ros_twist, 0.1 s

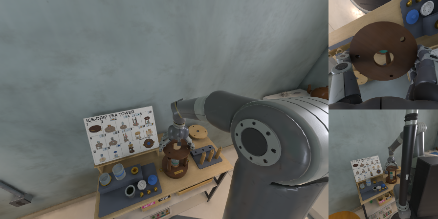R 476 144 218, 0 1 -100, -1 100 1, 152, tips 0 -98 173, 30 94 177, 0 98 174, -30 92 177. Base. Camera 27 167 810, 81 9 -58, 12 -99 0

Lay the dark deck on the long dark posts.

twist: {linear: {x: 0.001, y: -0.010, z: -0.039}, angular: {x: 0.00, y: 0.00, z: 0.00}}
gripper: {position: 0.152}
thumb: {thumb_x: 0.000, thumb_y: 0.000, thumb_z: 0.000}
index: {index_x: 0.000, index_y: 0.000, index_z: 0.000}
middle: {middle_x: 0.000, middle_y: 0.000, middle_z: 0.000}
ring: {ring_x: 0.000, ring_y: 0.000, ring_z: 0.000}
cmd_vel: {linear: {x: 0.000, y: 0.000}, angular: {z: 0.00}}
